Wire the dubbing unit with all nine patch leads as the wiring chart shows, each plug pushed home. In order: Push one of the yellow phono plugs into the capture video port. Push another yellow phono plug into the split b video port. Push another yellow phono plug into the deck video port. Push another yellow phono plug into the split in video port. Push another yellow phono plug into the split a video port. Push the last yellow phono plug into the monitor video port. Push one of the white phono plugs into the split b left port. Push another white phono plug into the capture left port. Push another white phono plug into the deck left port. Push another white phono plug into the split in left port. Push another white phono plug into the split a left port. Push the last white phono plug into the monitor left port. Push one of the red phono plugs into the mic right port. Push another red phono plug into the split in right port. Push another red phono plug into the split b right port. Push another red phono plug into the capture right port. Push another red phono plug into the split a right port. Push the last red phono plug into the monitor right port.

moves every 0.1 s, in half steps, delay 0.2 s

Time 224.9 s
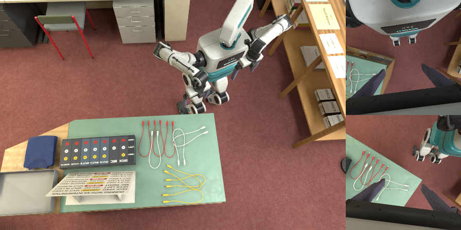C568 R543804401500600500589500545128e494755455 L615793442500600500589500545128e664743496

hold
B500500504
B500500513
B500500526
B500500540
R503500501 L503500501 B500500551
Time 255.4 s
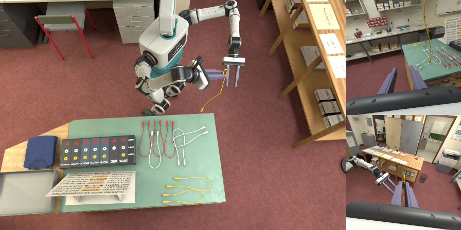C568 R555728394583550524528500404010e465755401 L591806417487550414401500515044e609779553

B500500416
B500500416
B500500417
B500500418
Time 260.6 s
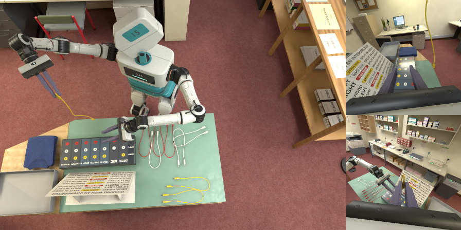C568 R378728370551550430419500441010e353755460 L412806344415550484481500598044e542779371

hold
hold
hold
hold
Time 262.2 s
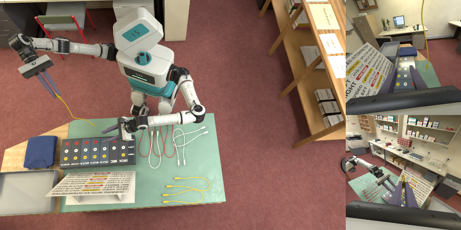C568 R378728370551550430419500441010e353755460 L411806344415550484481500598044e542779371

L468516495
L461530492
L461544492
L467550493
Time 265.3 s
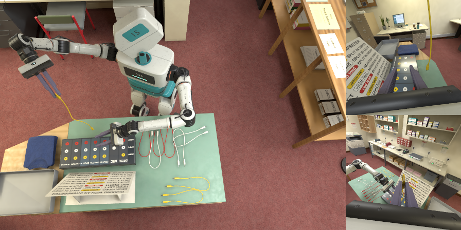C568 R378728370551550430419500441010e353755460 L398821342415550484481500598044e529784367

L495508532501500502500
L492514556502500503500
L488518575503500505500
L484522585503500505500
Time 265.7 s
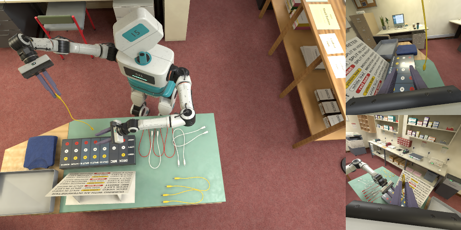C568 R378728370551550430419500441010e353755460 L397823351414549484481499598044e529782368

L483522583502500503500
L482518563502500503500
L479514538502500503500e479524494
L483512518
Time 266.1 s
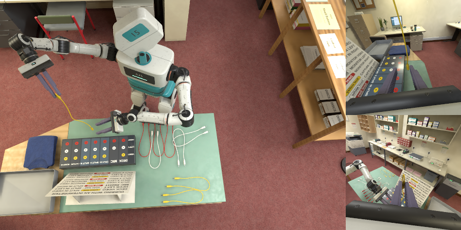C568 R378728370551550430419500441010e353755460 L394827366413547485481497598044e527787367

L489508505
L494504499
hold
hold
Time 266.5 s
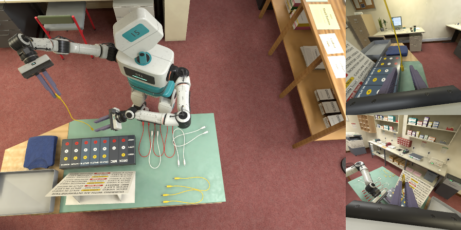C568 R378728370551550430419500441010e353755460 L391829368412546485481496598044e524789366

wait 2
L493502497500500500496
L485506496498500501489
L476512492
L472514490498500501494
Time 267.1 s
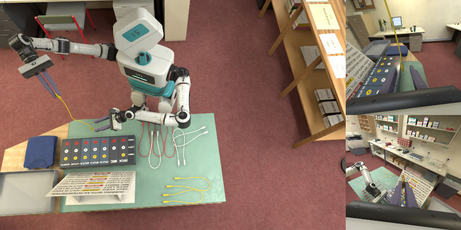C568 R378728370551550430419500441010e353755460 L390829368412546485481496598044e522790366

L474514493498500501500
L482508495
L491502497498500501500
hold
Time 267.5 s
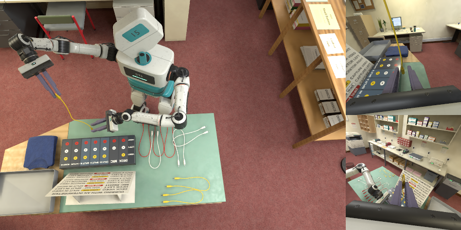C568 R378728370551550430419500441010e353755460 L384832366412545485481497598030e517792366

hold
L501500502500500500470
hold
hold
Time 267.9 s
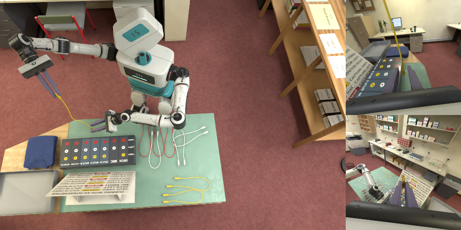C568 R378728370551550430419500441010e353755460 L383832366412545484481498598030e517793366

hold
hold
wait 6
R495512489 L499496491500498500500
R488526474 L495492482500494500500
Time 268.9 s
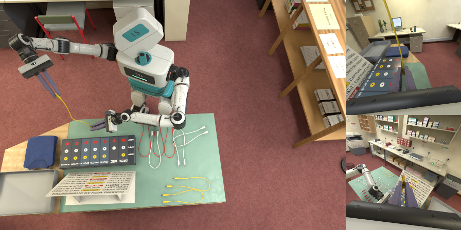C568 R378728370551550430419500441010e353755460 L384832366412545484481498598010e517793366

R478542457 L492486469500492500500e488482503
R471558442 L491480461500490500500
R467568433500502500500 L491478453501488497500
R467570428 L490478452501486497500
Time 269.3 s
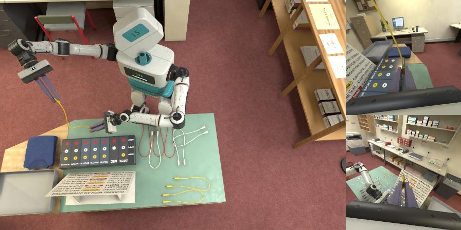C568 R374737361552550430420500441010e352760456 L382829360413545479476498597010e515790366

R467572428 L490476452499486498500
R465574429 L490476452499486498500
R470578436 L491480453499488498500e480482506
R474582446500504500500 L490484456499488498500e478484507
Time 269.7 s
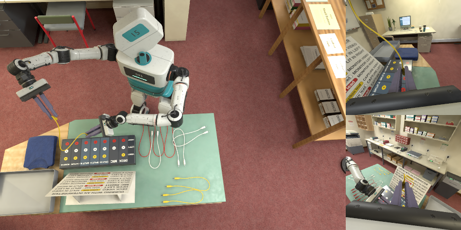C568 R367752347551550430419500441010e353766447 L380825350416546471467498594010e511786367

R477590458 L492490459499486498500e477492505
R481598467 L492496462499484498500e477498505
R485600469 L492498462500486500500
R486600471 L493500464502486499500
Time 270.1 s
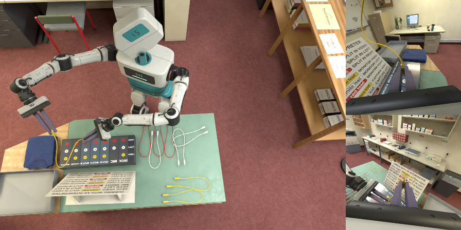C568 R361771336550550429418500442010e349777445 L378822340420547463458499591010e506784369

R486600471500502500500 L494498466502486499500
R485602474 L494498466499486498500
R484602472 L493500464499486498500
R486600471 L493502464501486497500
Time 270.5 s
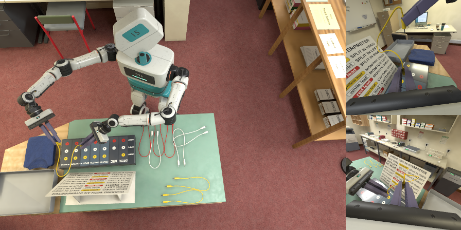C568 R358797328550550429418500443010e347788444 L376822332426549454447499585010e501784370

R491600475500502500500 L493508468501486497500
R495602482 L491518475499488498500
R500602493e492542510 L485544488500492500500
R508598502e489544517 L480568499500496500500
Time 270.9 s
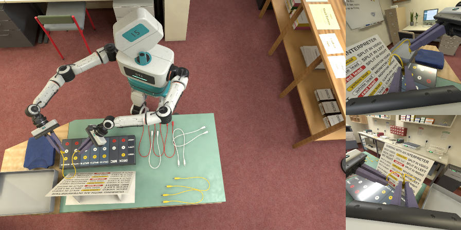C568 R355820323549550428417500443010e347799441 L374824324432550447439500579010e495786372

R512590507e490544521 L483576504
R512576507 L489572505
R506552506 L495552503e491526501
R501530502 L499530503e496512501
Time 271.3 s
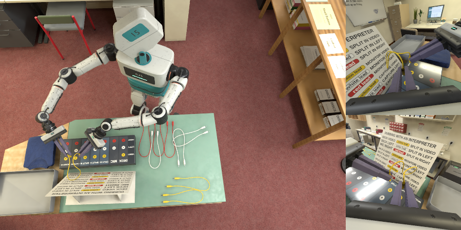C568 R357838324549550428417500444010e345808444 L371838325433550446437500578010e490795373

R500514500 L501514502e500506500
L500506500
R500502500
R500500500
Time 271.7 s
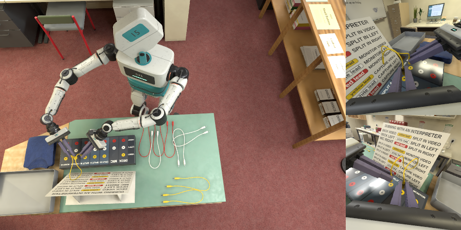C568 R358844324549549428417500444010e345810445 L370844325433550446437500578010e489797373

hold
hold
hold
hold
R498504501 L502504499499500503500
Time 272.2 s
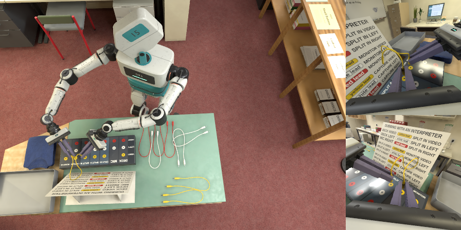C568 R358844324549550428417500444010e345810444 L370844325433550446437500578010e489797373

R499508503498500501500 L504508499
R499514503 L506512498498500504500
R497516502 L504514499
R497516499499500498500 L502516499498500501500
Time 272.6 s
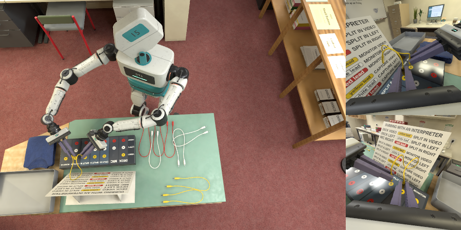C568 R358846324549549428417499444010e345811445 L371846325431548445437500578010e491798372

R500518500 L500518500
R500520500 L500520500
R500524500 L500524500
R500532500 L500532500
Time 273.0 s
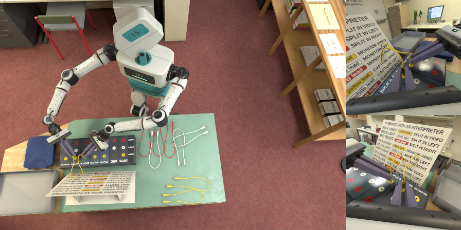C568 R357849324549548427417499444010e345814445 L372849325431547445437500578010e491801372

R500538500 L500536500
R500538500 L500538500
R502538499 L499538498
R502526499 L500524500
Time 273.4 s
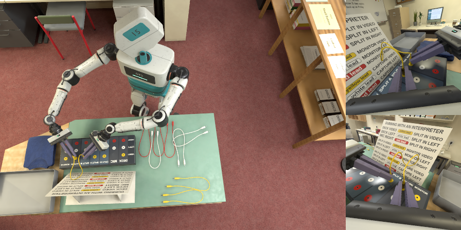C568 R357851324549546426417499444010e346816445 L372851325430545444437500578010e491804372

R500516500 L500518500
R500508500 L500508500
R500500500 L500502500e498484501
R500498500 L500500500
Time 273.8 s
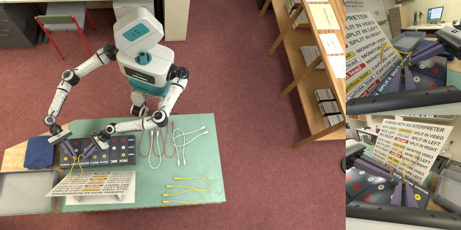C568 R357851324549547427417499444010e346815445 L371851325431546445437500578010e491804372

hold
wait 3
R501496502 L501498502
hold
hold
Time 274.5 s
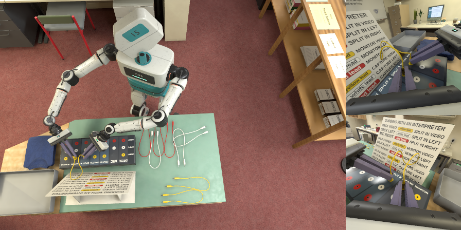C568 R357851324549549428417500444010e346814445 L371851325431548445437500578010e490802372

R501496502500500500516 L501498502500500500516
hold
hold
hold
hold
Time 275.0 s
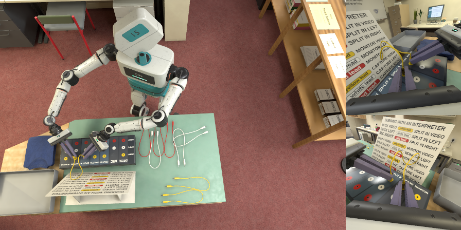C568 R357851324549549428417500444010e345814445 L371851325431548445437500578023e490802372

hold
R496502505 L504498502
R492494513 L514492510
R486482522 L524480518500498500500
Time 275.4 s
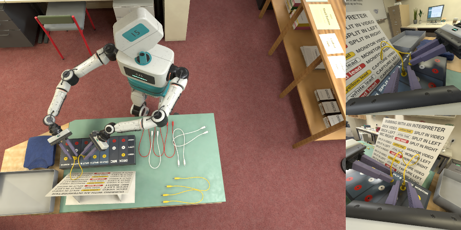C568 R357851325549549428417500444026e345814446 L372851325431548445437500578026e491802372

R479466530 L533468524503494498500
R478448532 L532454522506488494500
R480430528 L527444516508480490500
R487420523 L524438511511472488500e473438518
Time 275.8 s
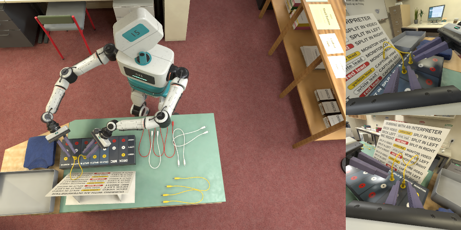C568 R354845330549549428417500444026e341811452 L378845329434549443435499576026e496796370

R489416517 L520436508516468487500
R492428513 L523440506517468486500
R496450508 L531448503516468487500
R498472504 L544464497517468489500
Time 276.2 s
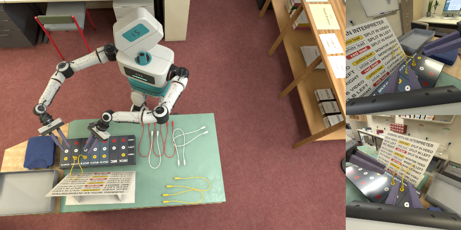C568 R351827335549549428417499444026e339803455 L383831331451560436420499560026e490784375

L559482495518468491500
L570494490519468492500
L578502487517468493500
L579504486517468493500
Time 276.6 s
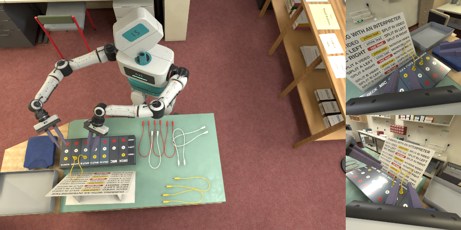C568 R350822336549549428417500444026e339802455 L394824331472572436408500539026e488779377

L579504489520468494500
L577502490519466497500
L577504490519466497500
L577504490521468498500
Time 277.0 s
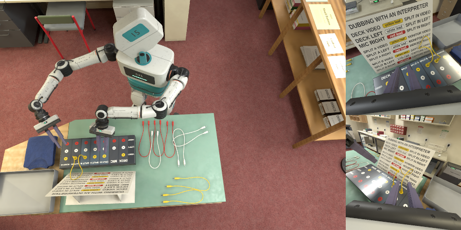C568 R350822336549549428417500444026e339802455 L412825328491581443401499515026e493778375

L575504491519468499500
L575504491520468501500
L575502491520468501500
L574502492519468504500
